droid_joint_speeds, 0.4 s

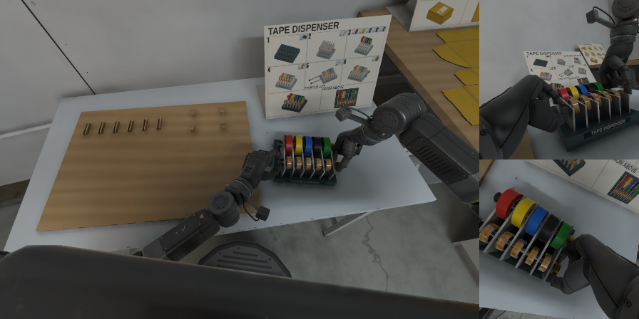R joints 44 49 -50 101 62 -85 41, 417 -240 65, -50 12 -86, 87 4 -49, 16, tips 15 25 124, 15 67 125, 7 45 63, -10 42 56, -22 41 51. L joints -1 14 -45 105 -62 -18 100, 400 -67 66, 51 -65 -56, -76 -3 -65, 6, tips 19 -34 122, 15 -64 125, 7 -45 63, -10 -43 56, -22 -41 51. Torso joints 297. Base. Head 7 58. Camera 75 8 622, 50 7 -86, 12 -99 -1

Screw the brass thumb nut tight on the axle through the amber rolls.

[0.00, 0.00, 0.00, 0.00, 0.00, 0.00, 0.00, 0.81, 0.000, 0.000, 0.000, 0.000, 0.004, 0.000, 0.000, -0.005, 0.018, 0.000, -0.002, 0.015, 0.001, -0.004, 0.010, 0.00, 0.00, 0.00, 0.00, -0.01, 0.00, 0.00, 0.75, -0.006, 0.023, 0.002, 0.001, -0.010, 0.000, 0.000, 0.002, 0.022, 0.000, 0.003, 0.019, 0.001, 0.008, 0.013, 0.000, 0.000, 0.000, 0.000, 0.00, 0.00]
